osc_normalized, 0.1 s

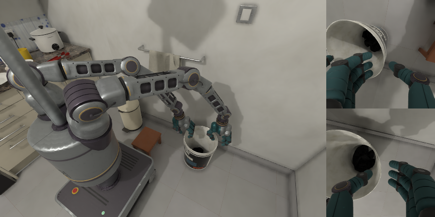R 676 -690 411, 10 -8 -99, 19 -98 9, 56, tips 0 -43 232, 37 41 235, 0 41 234, -37 41 235. L 616 -408 410, 18 -19 -96, -17 96 -22, 56, tips 0 44 232, 37 -41 235, 0 -41 234, -37 -41 235. Camera -192 -674 1507, 62 37 -69, 49 -87 -4

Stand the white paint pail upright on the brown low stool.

[0.005, 0.000, -0.088, 0.000, 0.000, 0.000, 0.45, 0.000, 0.000, 0.000, 0.000, 0.000, 0.000, 0.000, 0.000, 0.000, 0.000, 0.000, 0.000, 0.005, 0.004, -0.091, 0.000, 0.000, 0.000, 0.44, 0.000, 0.000, 0.000, 0.000, 0.000, 0.000, 0.000, 0.000, 0.000, 0.000, 0.000, 0.000]
